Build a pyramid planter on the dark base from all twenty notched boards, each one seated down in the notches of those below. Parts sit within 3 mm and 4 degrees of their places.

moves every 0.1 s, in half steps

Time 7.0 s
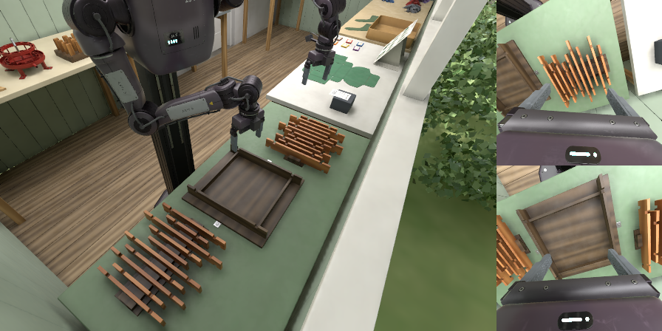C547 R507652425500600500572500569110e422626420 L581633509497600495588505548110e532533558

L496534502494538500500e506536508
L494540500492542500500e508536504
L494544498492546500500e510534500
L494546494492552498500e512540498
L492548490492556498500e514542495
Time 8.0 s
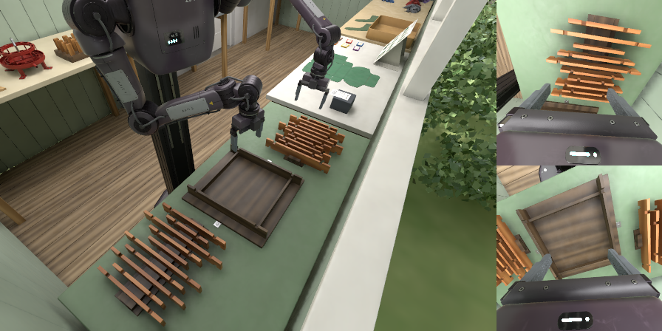C547 R507652425500600500572500569110e422625420 L579660504490599487584501446110e538552557

L495544480494568492500
L497540480496570490500
L499538484498570490500e521526475
Re504498502 L503532484498568490500e523518471
L509526484498566490500e525512469
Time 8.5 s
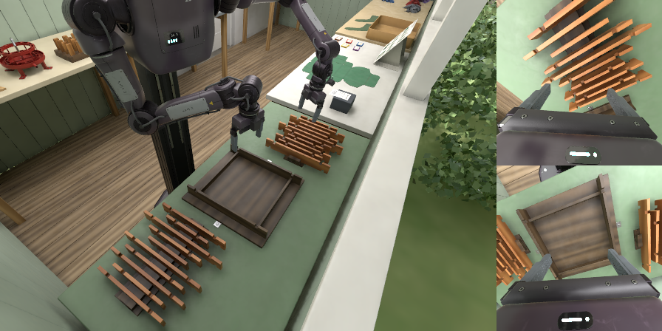C547 R507652425500600500572500569110e421625420 L580671499490599490534493406110e543558551

L511524486500568490500e521510469
L512520492502564490500e519508471
L514516493502558490500e519506471
L516510495502552490500e515502475
L516508497504548492500e513500475
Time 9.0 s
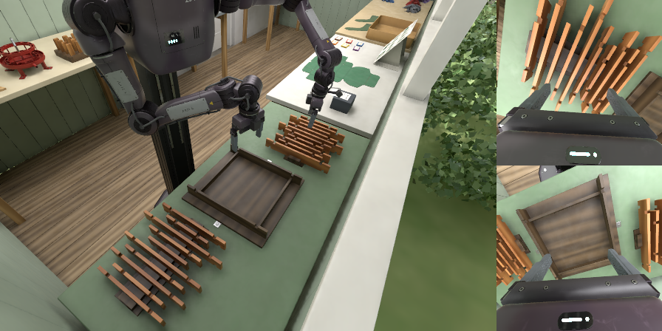C547 R507652425500600500572500569110e422625420 L584676497495600495477494403110e548560544

L514504497504542492500e513498477
L514502497504536494500
L512500500504530494500
L510500502504522496500
L506500502502516498500
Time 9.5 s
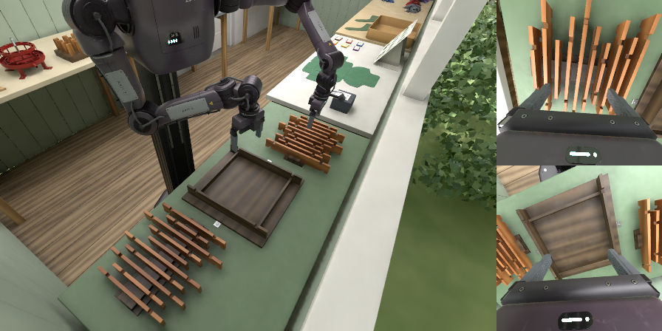C547 R507652425500600500572500569110e421625420 L589677496499600500449499414110e550560540

L502498500500510498500
hold
hold
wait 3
L494496500
hold
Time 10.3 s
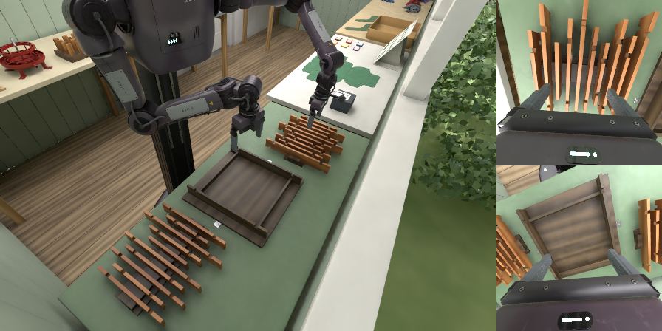C547 R507652425500600500572500569110e421625420 L589677496500600500447500415110e550560540

hold
hold
R498498498
R504498494496494496500
R513498485488482492500
R525496473477468487500
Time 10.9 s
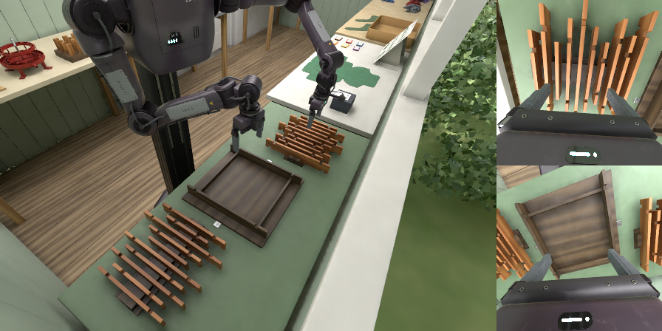C547 R509652423502600496568502574110e422625419 L589677496500600500447499415110e550560540

R539494462469454483500
R550492456461440482500
R558490454451426482500
R560488454445414484500
R560492458440404490500
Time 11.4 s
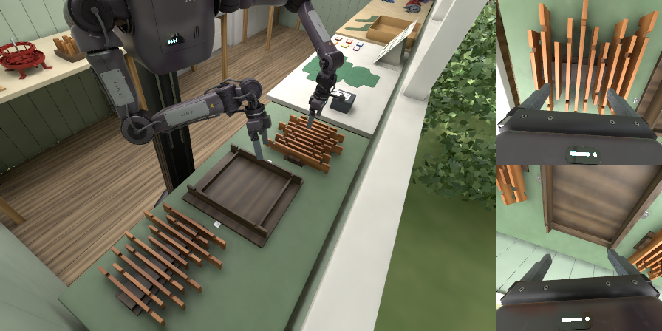C547 R524650411530589466514531594110e423620401 L589677496500600500447499415110e550560540

R553500464436394499500
R539514464432390507500e496446404
R517532463433388517500e488438408 Le506496490
R488550454435388529500e482426411
R458564442442392538500e477418415
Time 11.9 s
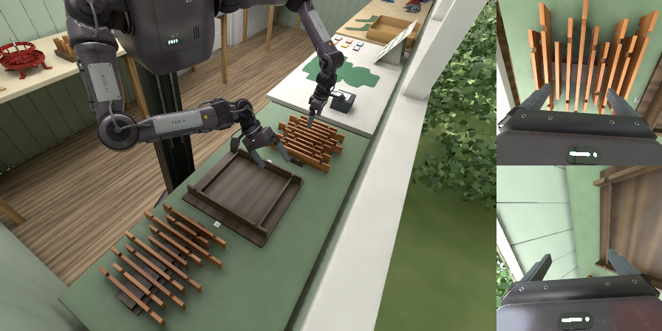C547 R532657400560572466433569528110e421603375 L589677496500600500447500415110e550559539

R425576425448398546500e469416423
R394578408456406552500e463412433
R370570397468418555500e460414446
R350556394478430557500e460418458
R338538398488440557500e457422466
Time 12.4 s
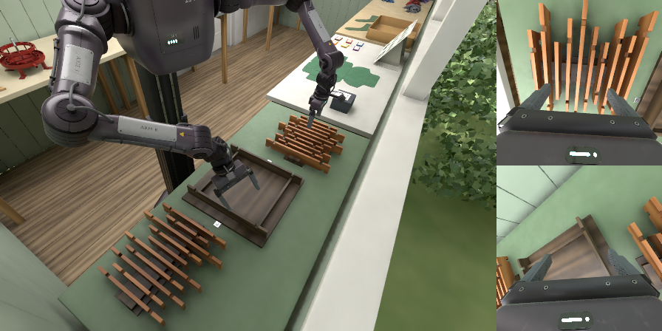C547 R502676375542589483423525441110e409580358 L589677496500600500447500415110e550559539

R340522408496452550500e457434476
R347508424504464544500e457442484
R362498442508472538500e464450489
R382492457509480532500e476464495
R407490472511486524500e480472497
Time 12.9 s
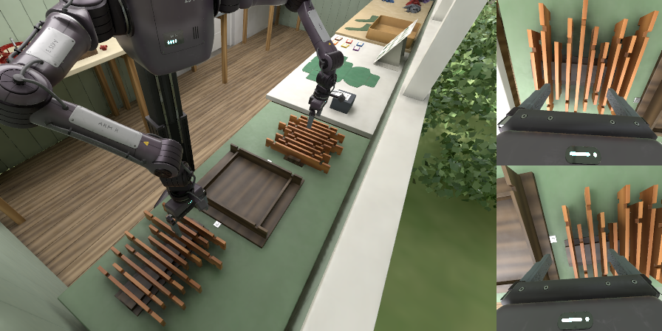C547 R462678356508600495443501418110e397564353 L589677496500600500447500415110e550559539

R435490483509492516500
R464494491504496510500
R484496499
hold
hold
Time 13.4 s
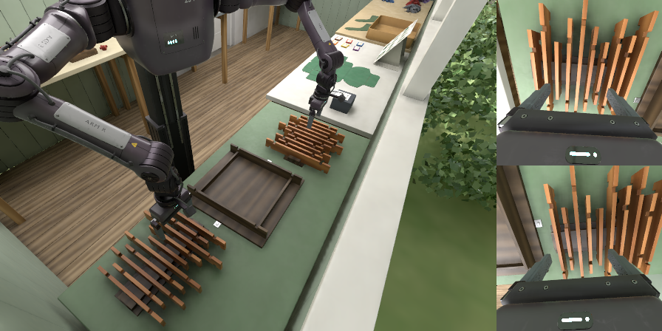C547 R453677353500600500447500415110e394561353 L589677496500600500447500415110e550559539

R500506500500500500460 L498504500500500500460
R498514500500500500460 L498510500502500500460
R498520502500500500460 L498518500502500500460
R500524500 L498524500
R500530500500500500460 L498528502
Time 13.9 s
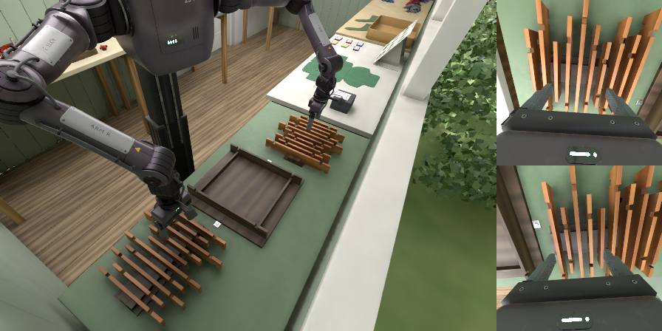C547 R453681353500600500447500415086e396564353 L589681496500600500447500415097e551561537

R496532502500500500460 L498532500500500500460
R498530502500500498460 L498530500498500498460
R498530500500500498460 L498528500498502498460
R498526500500500500460 L498524502500500500468
R496522502500500500462 L498520500
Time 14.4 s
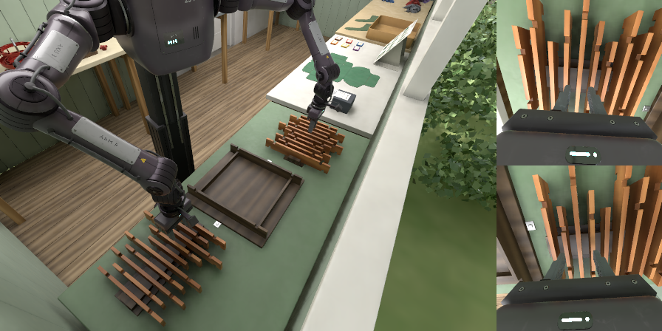C547 R453690353500600500447500415046e399568354 L589690496500600500447500415025e553564532

R498514500 L498514500
R498510500 L498508500
L496504502
hold
hold
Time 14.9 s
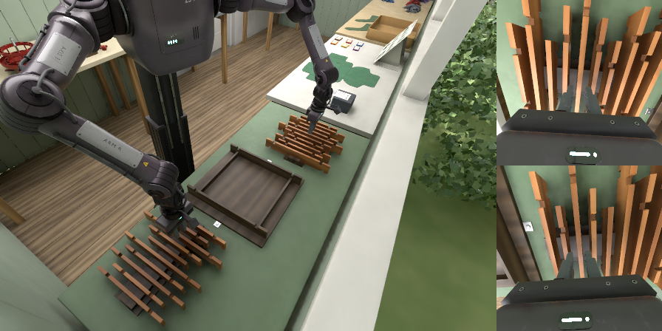C547 R454692354500600500447500415023e400570354 L589692496500600500447500415022e553566531

R498500500
L498500500
L498512500
L498526500
L498536500
L496536500
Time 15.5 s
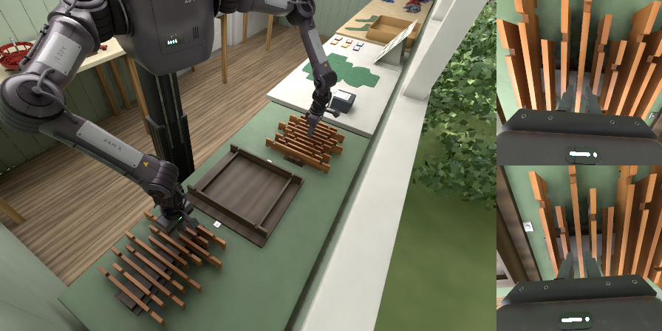C547 R454692353500600500447500415023e400570354 L589698496500600500447500415022e553569527

L496528500
L498518500
L498508500500500498500
hold
hold
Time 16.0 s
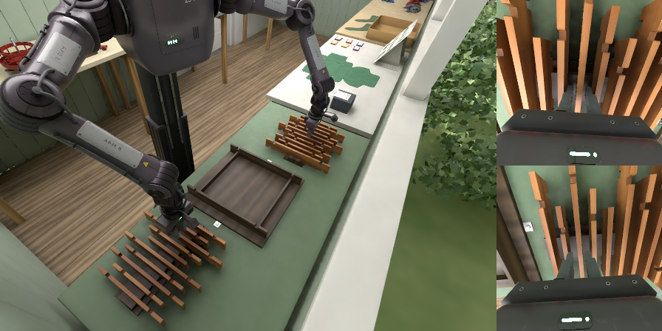C547 R454692353500600500447500415023e400570354 L589703496500600500447500415022e553572525

L498496500500500500478
hold
hold
hold
hold
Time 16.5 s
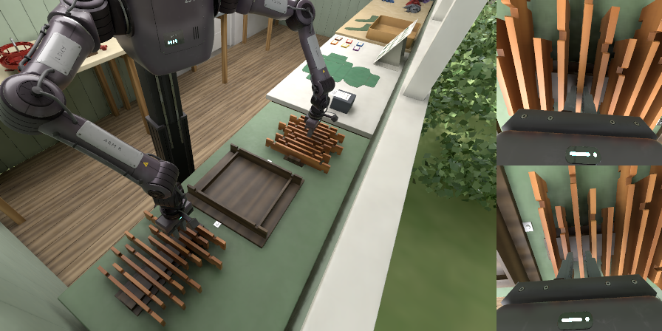C547 R454692353500600500447500415023e400570354 L589703496500600500447500415009e553572525

hold
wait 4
L498476500
L498452500
L496430500500498500500
L494420496500492500500
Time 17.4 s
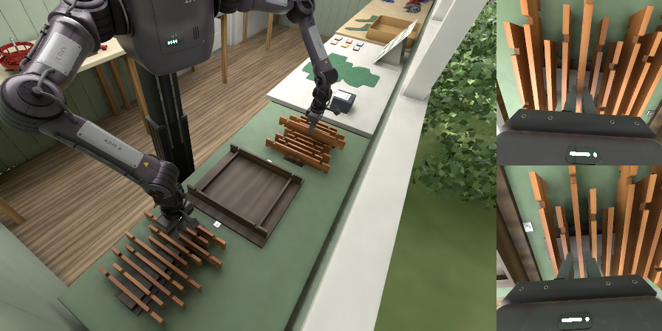C547 R454692353500600500447500415023e400570354 L589691496500600500448500414009e553567530

L487438483500478500500
L481466467500468500500
L474480449500464500500
L467482435500464500500e513500469
L459484422500462500500
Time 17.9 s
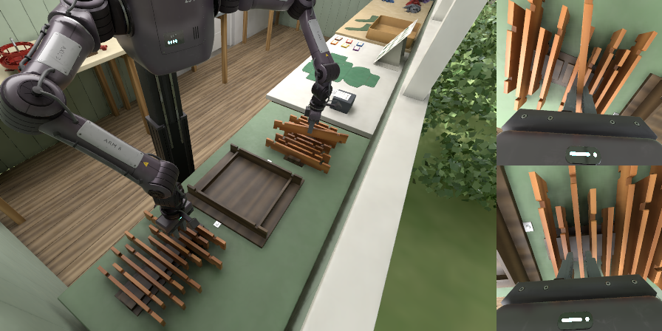C547 R454692353500600500447500415023e400570354 L583683483500600500477500403009e553563532

L454486414500462500500
L448488408500466502500
L448490406500466500500
L448492404500468500500
L448494404500468500500
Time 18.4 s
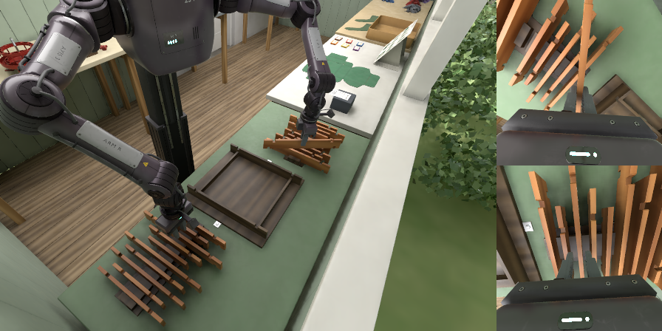C547 R454692353500600500447500415023e400570354 L569681457500600500510500400009e556567518

L450496404500468500500e505518418
L450496404500470500500
L450498404500470500500
L450500406500468500500
L450502406498468500500
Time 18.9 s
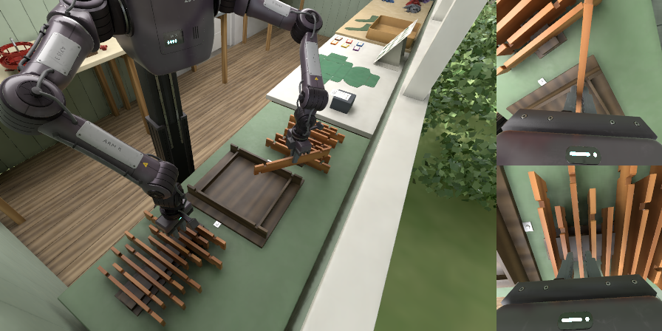C547 R453692353500600500447500415023e400570354 L556681430500600500539500408009e555573496

L450502406498468500500
R498498502 L450506406500466500500
L452506410500464500500
L457508418500464500500
L463512429500464498500
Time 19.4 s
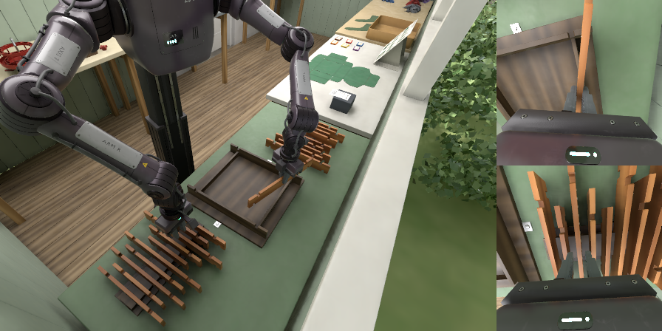C547 R453693353500600500447500415023e400570354 L543683405500600500568501426009e545581473

L472514443498464498500
L478516461498466500500
L487514479498472500500
L492512490500480500500
hold
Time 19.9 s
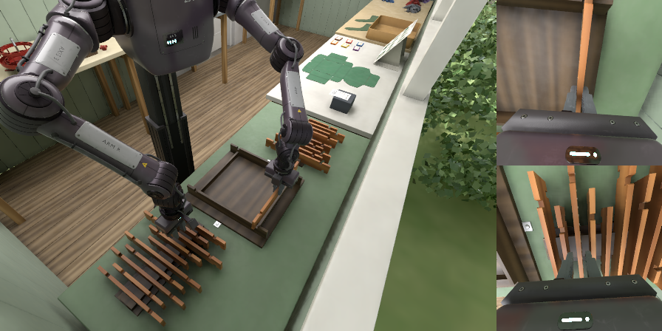C547 R453692353500600500447500415023e400570354 L538688396500600500584500446009e536585463

L498500502498498500500
hold
L500498504500500500500
L500496504
hold
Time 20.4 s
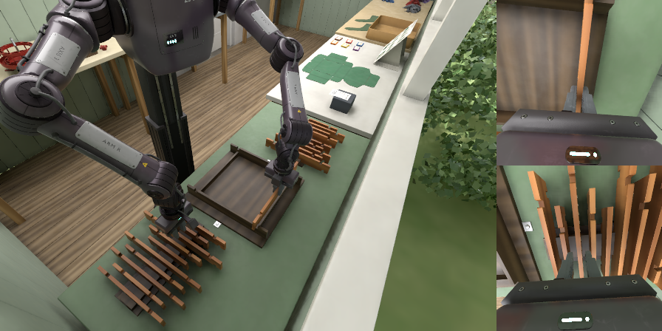C547 R453692353500600500447500415023e400570354 L539688396500600500585500447009e536586463

R498500502 L500498504
R498514502 L500504504
R498528502 L500508504
R498536504 L500512504
R500536502498500500500 L500516504
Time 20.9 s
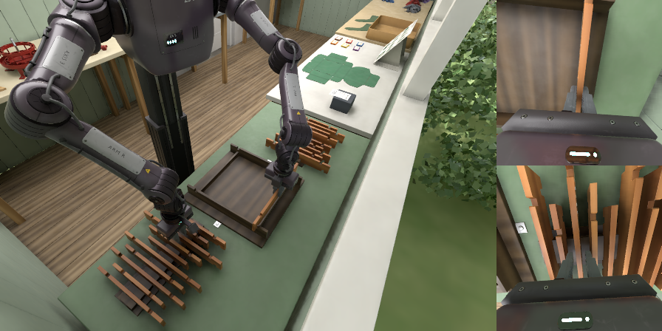C547 R453699353500600500447500415023e402573355 L539690396500600500585500447009e535586462

R500528504 L498516504
R500518502500500500478 L498514504
R498508502 L498514504
L500514504
L500518504
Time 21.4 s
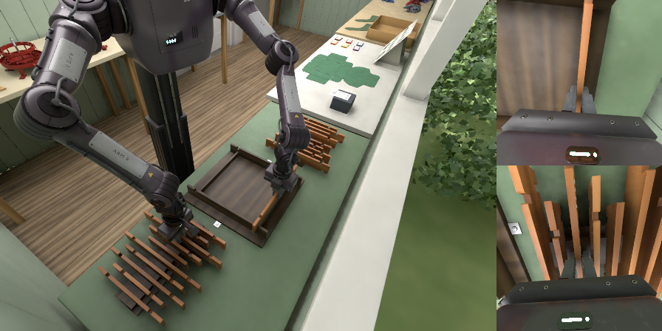C547 R453703353500600500447500415010e404576356 L539693396500600500585500447009e533588461

R502500502 L500524504
hold
hold
hold
L500502506
L500484506e516488507
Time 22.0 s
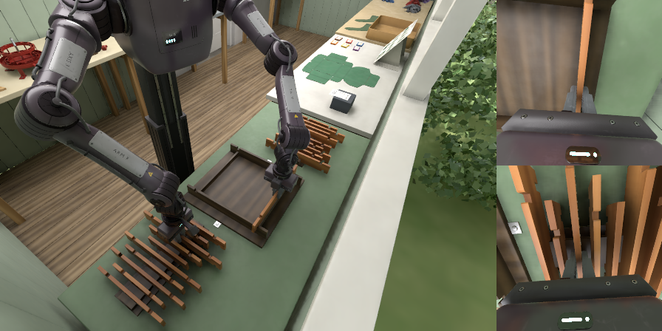C547 R453703354500600500447500415010e404576356 L539693396500600500585500447009e533588461

R502500500 L500468504
L498460504
L498472504
L498490506
hold
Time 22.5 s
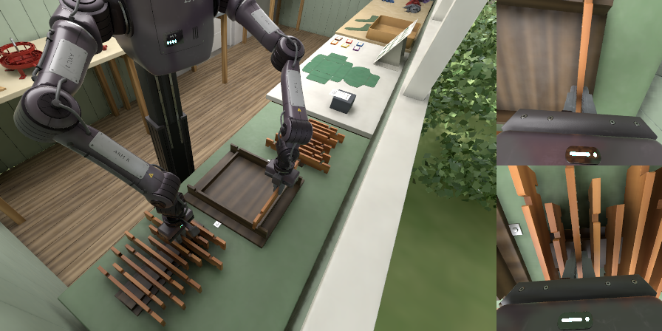C547 R453703353500600500447500415010e404576356 L539687396500600500585500447009e537584463

hold
hold
hold
L500498506
L500498508
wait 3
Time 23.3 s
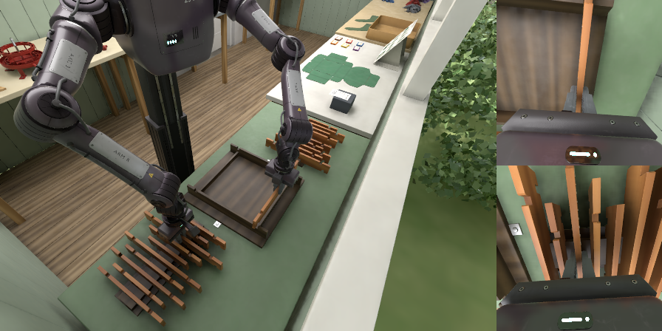C547 R453703353500600500447500415010e404576356 L539687397500600500585500447009e537585464

L500508502
L500516502
L500518504
L500518504
L500516504
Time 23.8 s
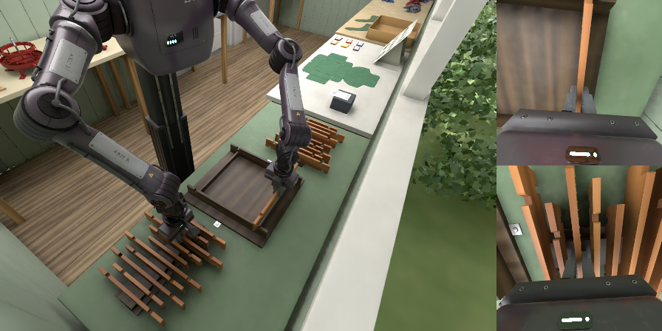C547 R453703353500600500447500415010e404576356 L539691397500600500585500447009e535586462

L498514502
L498512504
L498512504
L500510504
L500508504
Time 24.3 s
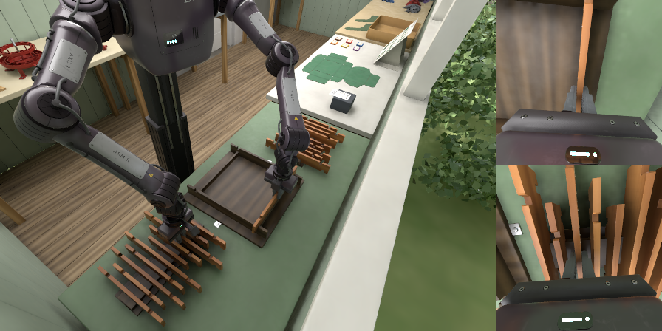C547 R453703353500600500447500415010e404576356 L539696396500600500585500447009e532588461

L500504504
hold
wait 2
L498502504500500500513
hold
hold
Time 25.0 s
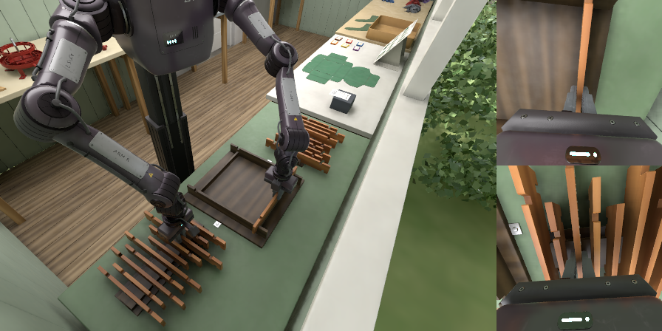C547 R453703353500600500447500415010e404576356 L539696396500600500585500447011e532589461

hold
hold
hold
R500490502 L500484504
R500470502 L500462504
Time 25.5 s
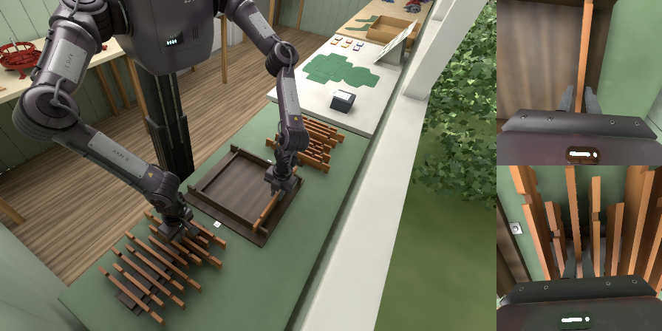C547 R453701353500600500447500415010e404576356 L539694396500600500585500447022e532588461

R502444502e488466490 L500452506500506500500
R500422504498504500500e480456489 L503454514500518500500
R502426510498512500500e480466493 L507464522500528500500
R505452520500524500500e490482496 L511474532500534500500
R509474530500532500500 L516482539500536500500
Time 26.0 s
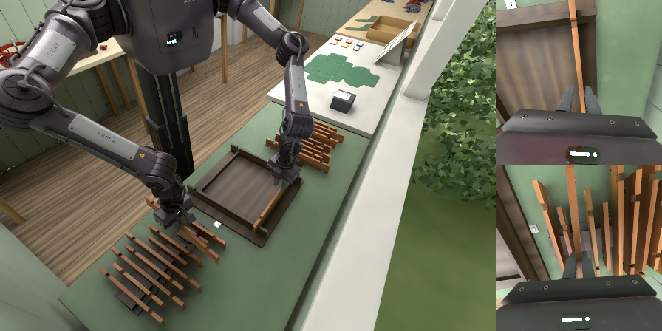C547 R454686356500600500436500423010e398567354 L541684401500600500570500429022e541582467

R514482539500534500500 L520488549500536502500
R516484553500536500500 L524490559500536502500
R519486565500536500500 L527490565500536500500e532476547
R523486571500534500500 L527494571500536500500
R525490577502534500500 L529496575500536500500
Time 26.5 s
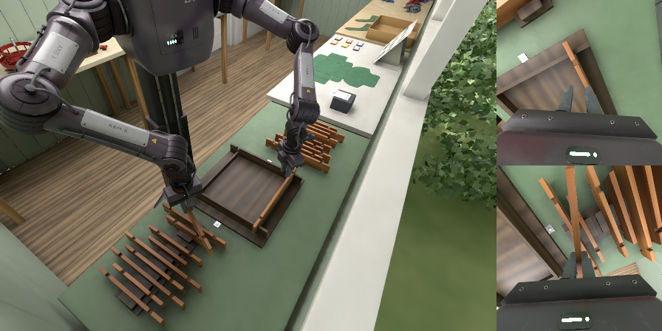C547 R459682372500600500414500449010e400569354 L548682418500600500542500409022e550577481

R525492583502536500500 L531498577500536500500
R528492587500536500500 L533500579500536500500
R530494589500534500500 L533502579500536500500
R528496593500534502500 L533504579500536500500
R528498593500536500500e567530521 L531506579500536500500
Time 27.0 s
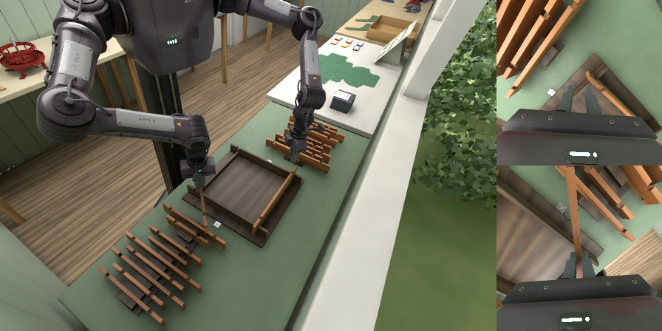C547 R467681396500600500402500480010e412577357 L558683439500600500508500400022e556572499

R528500591500536500500 L529508575500538500500
R526502587500536500500 L529510569500538500500
R525504585500536500500 L527510565500536500500e501488536
R523506579500536500500 L522512557500536500500e501486526
R523508573500536500500 L520514549500536500500
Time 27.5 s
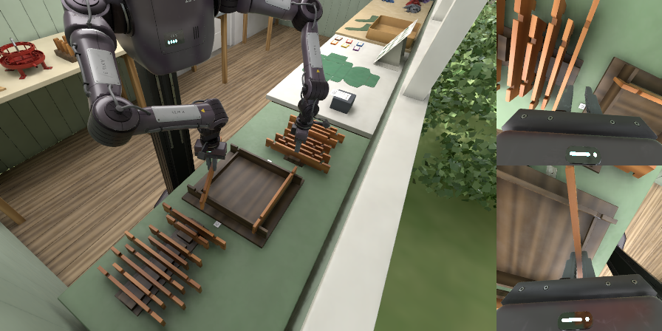C547 R475682419500600500401500515010e428587366 L566687457500600500472500404022e557568512

R519510565500534500500 L516516541500536500500
R516512557500536498500 L511516532500536500500
R514514547500536498500 L507516522500530498500
R510514538500534500500 L502518512500522498500
R505514526502528500500 L498514506500512500500
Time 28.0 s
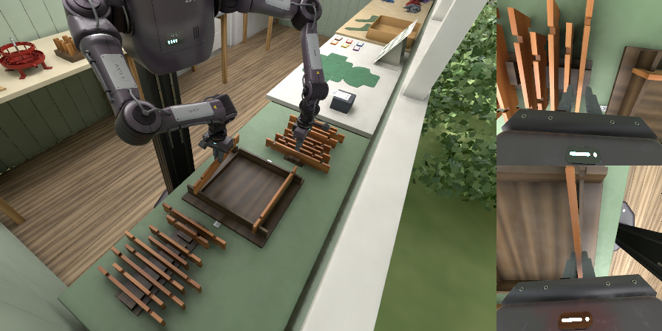C547 R480686433500600500411500546010e437596376 L569692464500600500447500415022e556568515

R501514514500520500500
R498510504500514500500
hold
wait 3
L498498500
R496498500 L496498498
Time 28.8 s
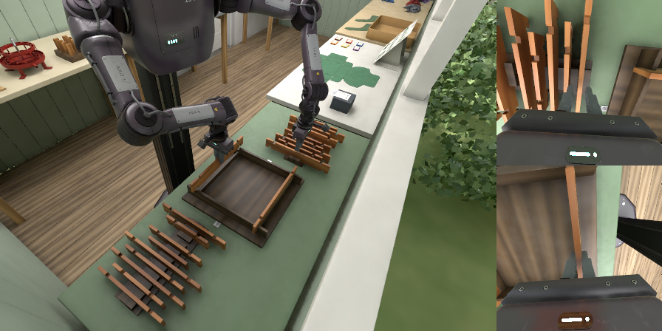C547 R480688434500600500415500553010e437598378 L569692464500600500447500415022e556568514

L496498496
R496498500
hold
hold
R496504500 L496514500
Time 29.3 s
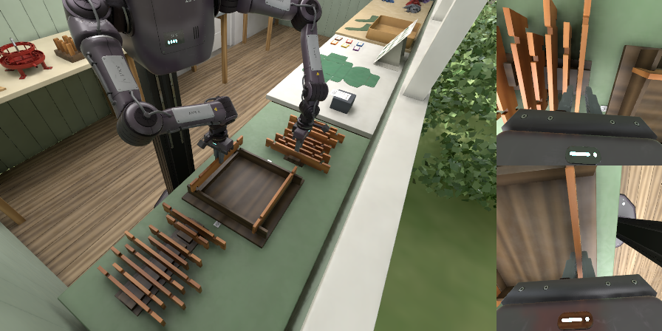C547 R480688434500600500415500553010e437598378 L569693463500600500447500415022e556568514

R496510498 L496528500
R496514498 L496536500
R498516498500500498500 L498536500
R498516500 L498528500
R498516500 L498518502500500498478
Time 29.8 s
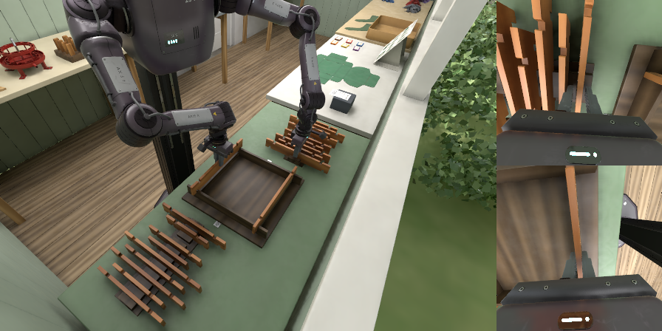C547 R480693434500600500415500553010e436599379 L569702463500600500447500415022e555574510

R496514500 L496508500
R496512502
R496512502
R498510500
hold
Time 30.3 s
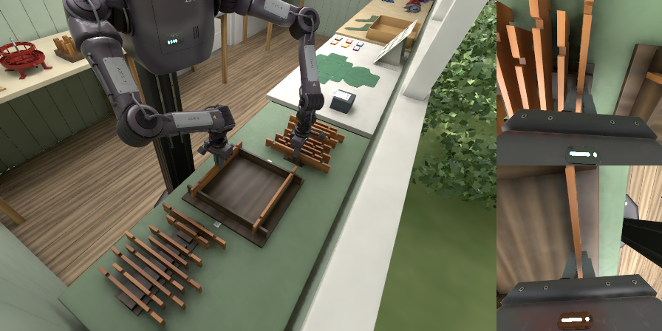C547 R480696434500600500415500553010e435600380 L568703463500600500447500415009e555575509

R498502500
hold
hold
R498502500500500500513
hold
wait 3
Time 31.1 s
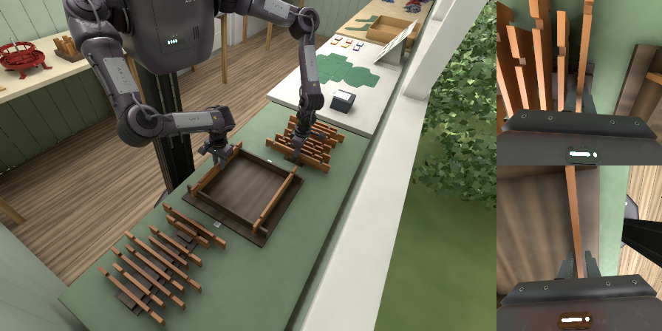C547 R480696434500600500415500553023e436600380 L568703463500600500447500415009e555575509

hold
R498486500 L498486500
R498466500 L498466500
R496454496500494500500e507478486 L496442500
R492456490500484500500e507474480 L494418500
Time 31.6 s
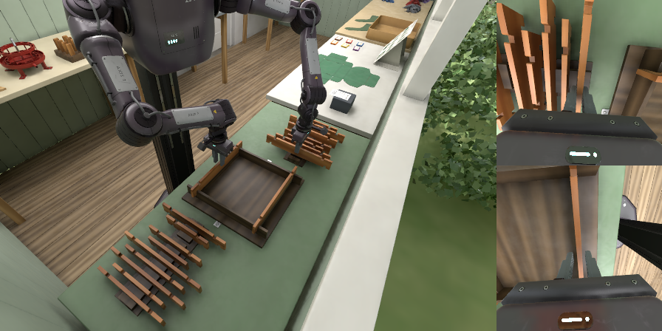C547 R480689433500600500413500550023e436598378 L568694463501600500447500415009e556571513

R487464477500474500500 L478414491e507456522
R482476463500468500500 L447430474
R478484447500466500500 L422448461
R471488433500466500500 L410464456
R467488423500464500500 L406476454
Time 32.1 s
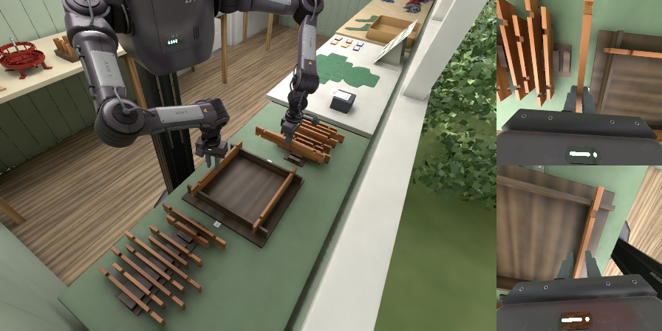C547 R474683420500600500402500521023e430590368 L551678455501600500447500415009e557564515

R465490415500464500500 L406484456
R462494409500466500500 L408494456
R462496407500466500500 L410504458e497518432
R462496405500468500500 L424514463
R460500404500470500500e437458477 L449524476
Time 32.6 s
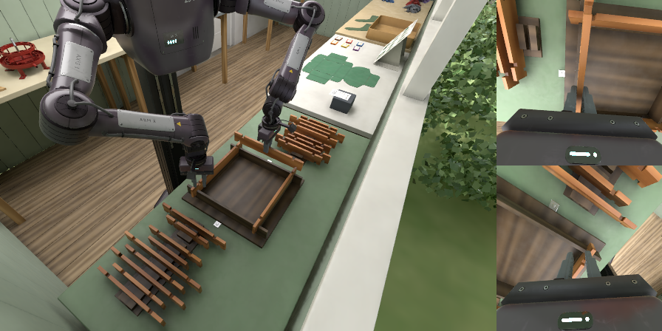C547 R464682394500600500401500489023e412579358 L528680443501600500447500415009e557568500

R460502406500470500500e439460480 L474522489
R462502405500468498500e445466488 L490510498
R462502407500468500500
R462502405500470500500
R462506407500468500500
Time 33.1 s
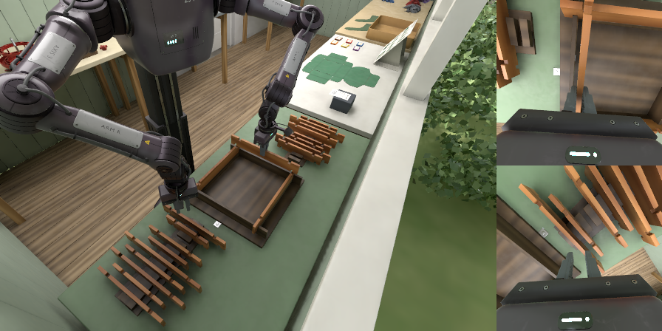C547 R454683367500600500408500461023e396570354 L526682443500600500447500415009e556571497

R462508405498466500500
R462510407498466500500
R464510413500466500500
R469512421500464500500
R471514431498464500500
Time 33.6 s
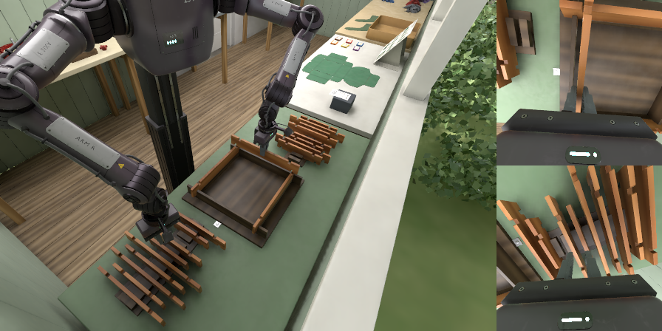C547 R444687343500600500426500433023e390566355 L526682442501600500447500415009e556571497

R478514445498464498500e512496498
R482516459500466500500
R489516472500472500500
R494518488500480500500
R496512496498488500500
